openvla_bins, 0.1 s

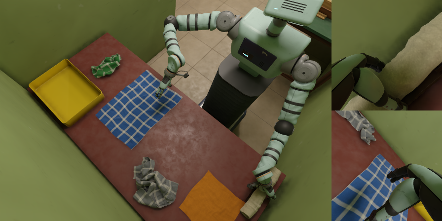R -6 -111 1127, -2 40 92, -68 66 -31, 81, tips 13 -11 103, 18 90 104, 3 90 105. L 528 446 1063, 0 43 90, -73 -62 29, 72, tips 12 3 105, 18 -81 105, 3 -82 105. Base. Camera 1178, 1 -40 -91

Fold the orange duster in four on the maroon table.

128 128 128 128 128 128 255 128 128 128 128 128 128 128 128 128 128 126 124 130 128 128 230 128 128 128 128 128 128 128 128 128 128 128 128
